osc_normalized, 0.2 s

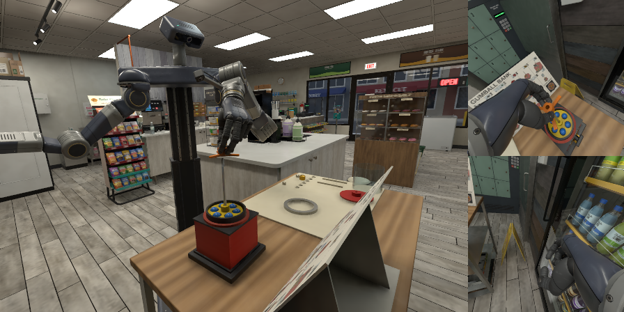R 429 -636 1073, 17 38 -91, 98 -17 11, 8, tips 17 31 106, 18 64 108, 7 43 74, -10 40 66, -21 39 59. L 611 -1 1214, -1 -31 -95, -100 1 1, 16, tips 16 -33 125, 24 -63 125, 6 -64 125, -10 -43 56, -22 -42 50. Base. Camera 1130 -170 1314, -91 35 -22, 37 93 -4

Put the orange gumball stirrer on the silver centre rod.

[0.000, -0.002, -0.001, 0.000, 0.000, 0.000, 0.83, 0.000, 0.000, 0.000, 0.000, 0.000, 0.000, 0.000, 0.000, 0.000, 0.000, 0.000, 0.000, 0.000, 0.000, 0.000, 0.003, -0.001, -0.018, 0.035, 0.009, 0.024, 0.98, 0.000, 0.000, 0.000, 0.000, 0.000, 0.000, 0.000, 0.000, 0.000, 0.000, 0.000, 0.000, 0.000, 0.000, 0.000, 0.000, 0.000, 0.000]
